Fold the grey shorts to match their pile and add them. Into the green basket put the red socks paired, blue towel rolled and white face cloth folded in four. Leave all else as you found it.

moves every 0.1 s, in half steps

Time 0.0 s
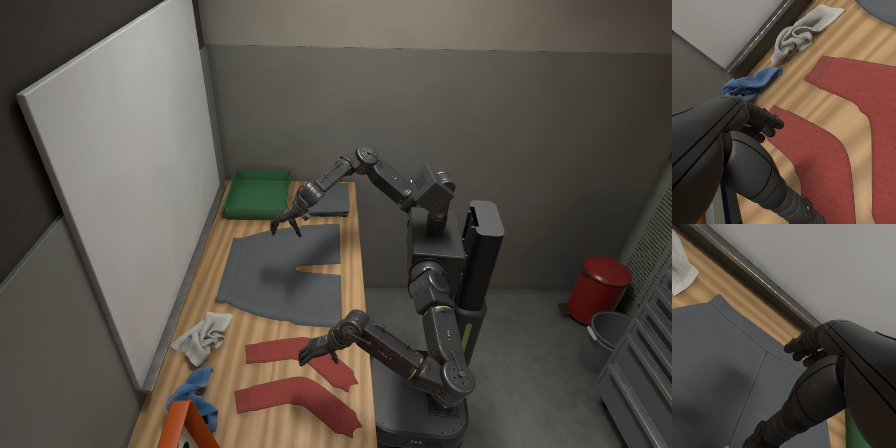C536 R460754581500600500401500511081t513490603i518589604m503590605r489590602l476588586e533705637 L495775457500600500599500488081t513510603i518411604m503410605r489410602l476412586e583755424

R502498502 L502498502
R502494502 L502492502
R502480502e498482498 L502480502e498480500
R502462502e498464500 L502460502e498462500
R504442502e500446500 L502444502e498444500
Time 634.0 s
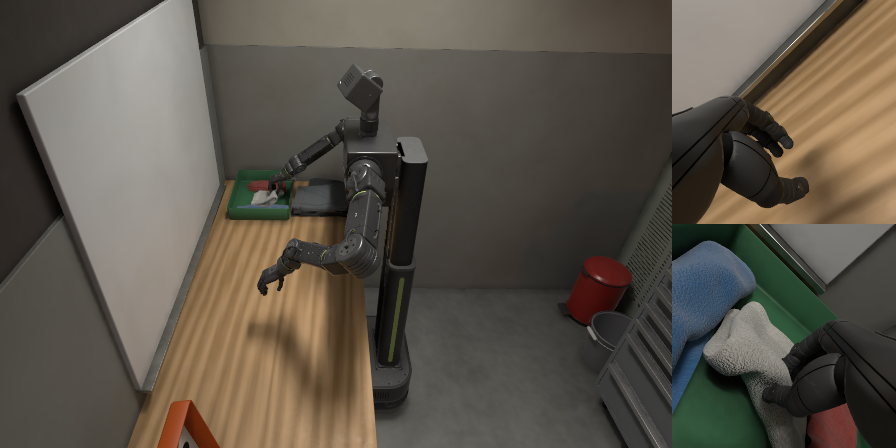C536 R431799722487599500401487503005t515530605i517549605m506547606r490540601l476544593e520714727 L452771526501600500600499502030t513482604i517439605m503439605r489439602l477438592e520692476

R502494498t497484500i500514500m497518499r499526502l500523500
Rt497481500i501516500m498517499l501517499
R500496500t498480500i500515500m499513499r501510499
Rt499492500i500506500m500505500r501506499l501506499
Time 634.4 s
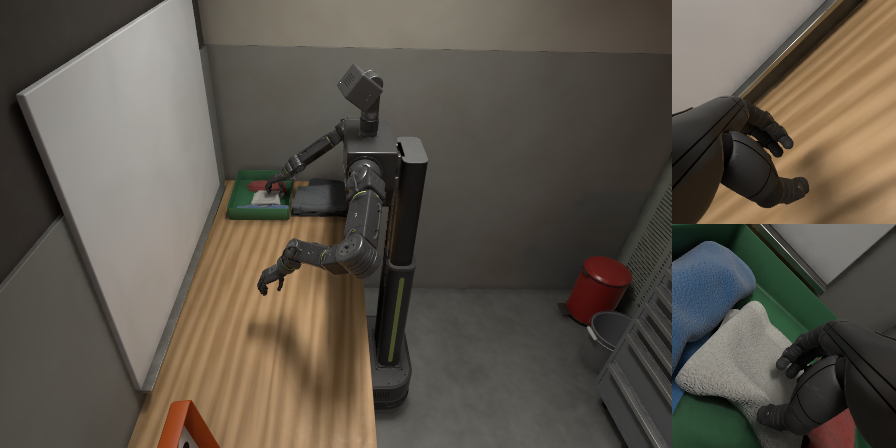C536 R431798722488599501401488503042t512512604i518567605m503566605r490563602l476564592e520714727 L453771526501600500600499502030t513482604i517439605m503439605r489439602l477438592e520692476

Rt500499500i500501500
Ri500498500
R502498498
hold
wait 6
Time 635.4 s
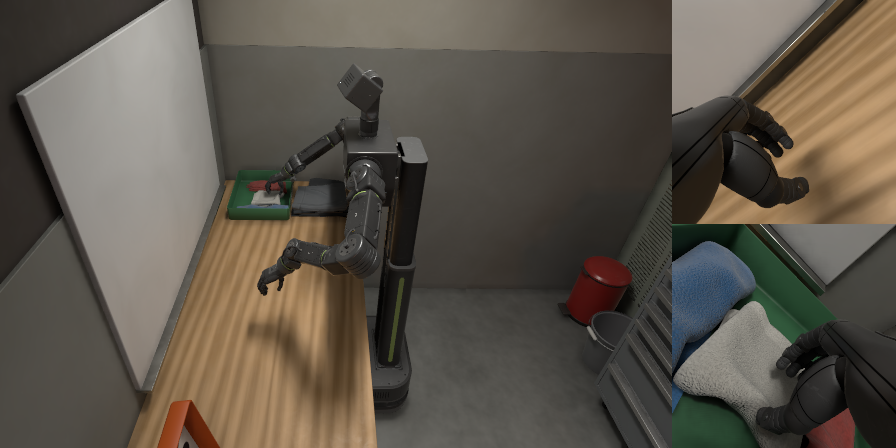C536 R431798722488599501401488503041t513513605i517566605m504566605r490566602l477568592e520714727 L453771526501600500600499502030t513482604i517439605m503439605r489439602l477438592e520692476

R504488500t500495500i500505500m500505500r500505500l500505500
R508474500500502500500t500489500i500511500m500511500r500511500l500508500
R512458498498504498500t500486500i500514500m500514500r500514500l500510498
R514448495498506496500
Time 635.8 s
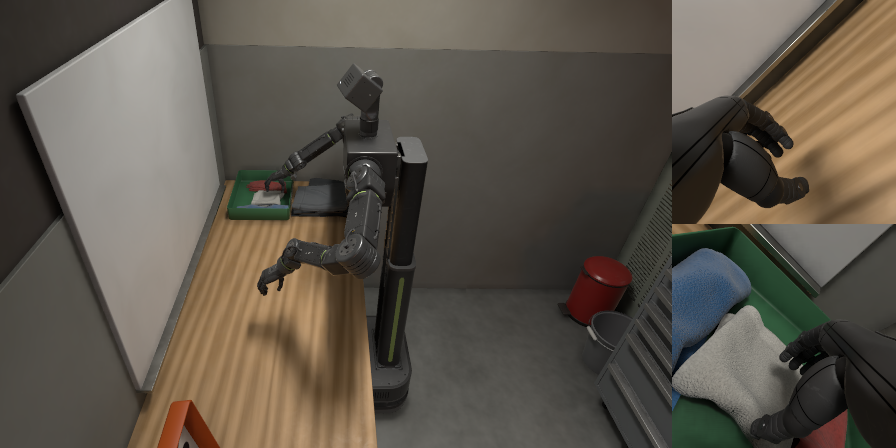C536 R432794722489599501401489504064t512501605i518578606m504578606r490579602l477578591e521711729 L452771526501600500600499502030t513482604i517439605m503439605r489439602l477438592e520692476

R514440491498508494500l500505498
R517438487498512492500
R517438485498516490500
R517440481498518490500
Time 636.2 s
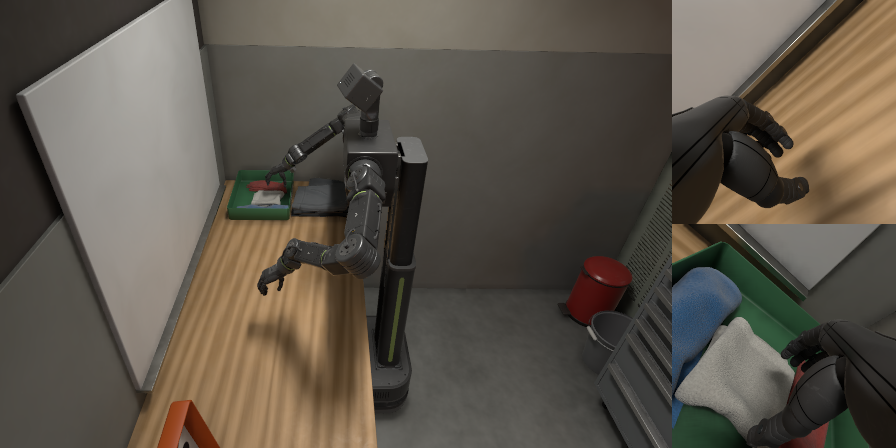C536 R435784720494600501401493512070t512498605i518580606m504581606r490581602l477581589e522702732 L453771526501600500600499502030t513482604i517439605m503439605r489439602l477438592e520692476

R517442477498518490500
R517442475498518490500
R517444473496518488500
R517446473496520488500
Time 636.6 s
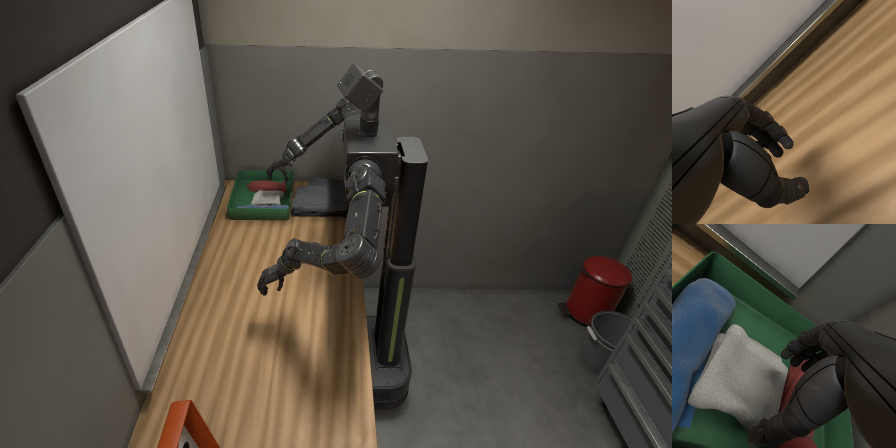C536 R437774716500600500403500523070t512498605i518580606m504581606r490581602l477581589e520692734 L453771526501600500600499502030t513482604i517439605m503439605r489439602l477438592e520692476

R517448469495522486500
R519450467495524486500
R521452463495524486500
R522454461495524486500
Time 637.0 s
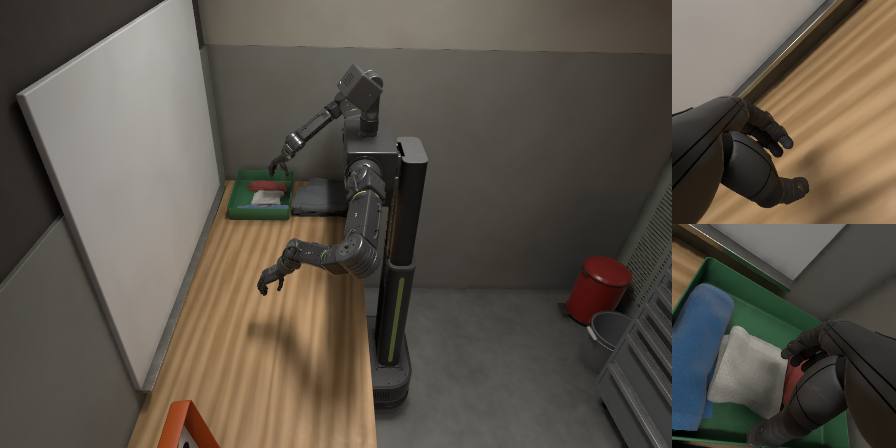C536 R440766710507600496407508536070t512498605i518580606m504581605r490581602l477581589e518684734 L452771526501600500600499502030t513482604i517439605m503439605r489439602l477438592e520692476

R520458461495522486500
R517464463494520488500
R515472469496516490500
R513480474496512492500
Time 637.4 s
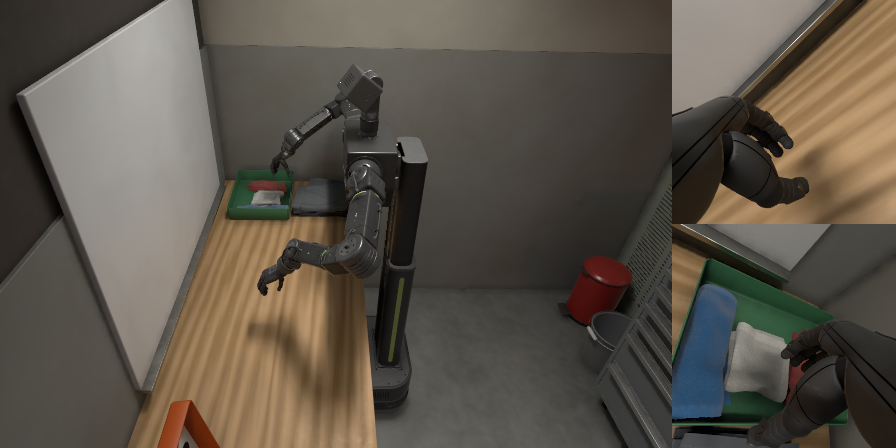C536 R443760704514599492413516546070t512498605i518580606m504581605r490581602l477581589e518685734 L453771526501600500600499502030t513482604i517439605m503439605r489439602l477438592e520692476

R509486484
hold
hold
hold
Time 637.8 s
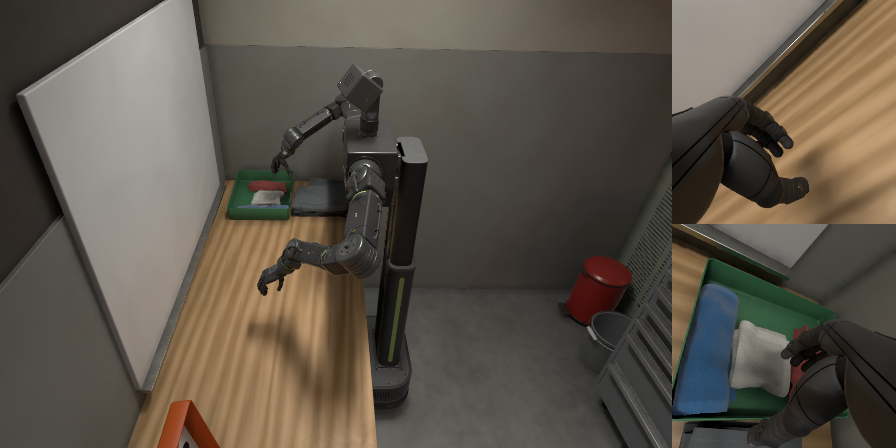C536 R444759702515598491414517548070t512498605i518580606m504581605r490581602l477581589e519687734 L453771526501600500600499502030t513482604i517439605m503439605r489439602l477438592e520692476

hold
hold
hold
hold
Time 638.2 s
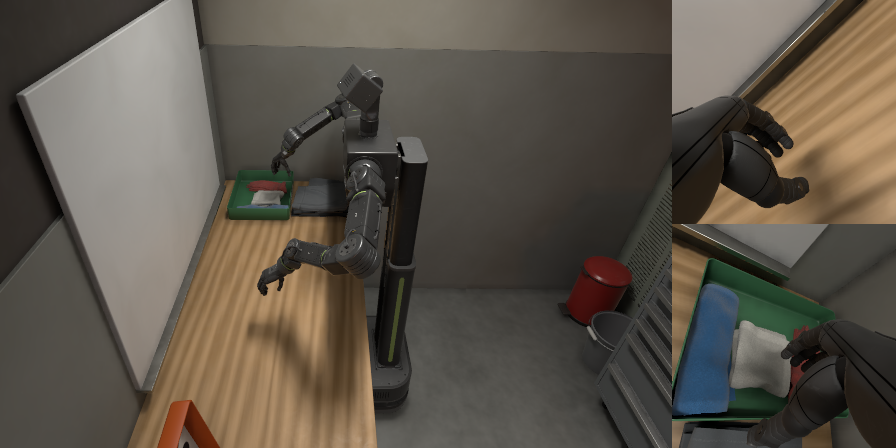C536 R444759702515598491414517547070t512498605i518580606m504581605r490581602l477581589e519687734 L453771526501600500600499502030t513482604i517439605m503439605r489439602l477438592e520692476

hold
hold
hold
hold
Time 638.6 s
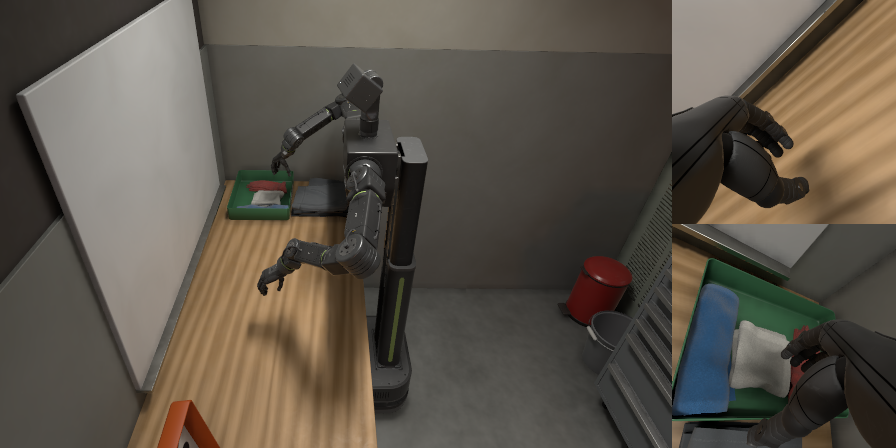C536 R444759702515598491414517547070t512498605i518580605m504581605r490581602l477581589e519687734 L453771526501600500600499502030t513482604i517439605m503439605r489439602l477438592e520692476

done
